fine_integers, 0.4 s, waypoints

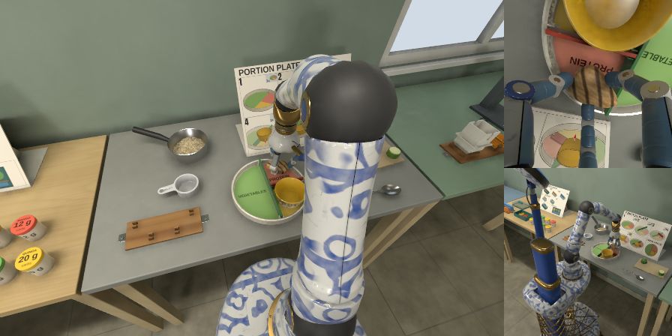R 478 -87 66, 1 -1 -100, 26 97 -1, 42, tips 0 -29 146, 26 16 146, -24 13 146. Base. Head -15 49. Camera 15 131 632, 63 -17 -76, -26 -97 0
47801,-8709,6552,4052,30994,-137,4209,0,-2899,14621,2643,1565,14591,-2389,1347,14582,0,0,0,-2596,8612

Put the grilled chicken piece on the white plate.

47789,-8709,5839,4057,30978,-129,2764,0,-2102,14379,1653,939,14262,-1581,757,14280,-1,-2,0,-2604,8610
